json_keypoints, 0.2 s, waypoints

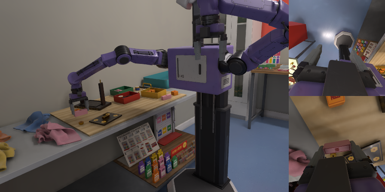R 555 -554 76, 0 0 -100, -99 11 0, 84. L 350 240 409, 0 0 -100, 0 -100 0, 94. Base. Camera 1107 664 510, -65 -71 -28, -72 69 -8
{"right": {"points": [554.7, -554.0, 195.6, 606.3, -560.0, 75.6, 503.1, -548.1, 75.6]}, "left": {"points": [350.5, 239.9, 529.3, 350.5, 182.9, 409.2, 350.5, 296.9, 409.3]}, "base": [0.0, 0.0, 0.000]}

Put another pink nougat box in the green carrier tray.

{"right": {"points": [528.0, -596.1, 224.3, 573.7, -607.0, 104.3, 482.3, -585.3, 104.3]}, "left": {"points": [349.8, 239.7, 529.4, 349.9, 182.7, 409.4, 349.9, 296.7, 409.4]}}
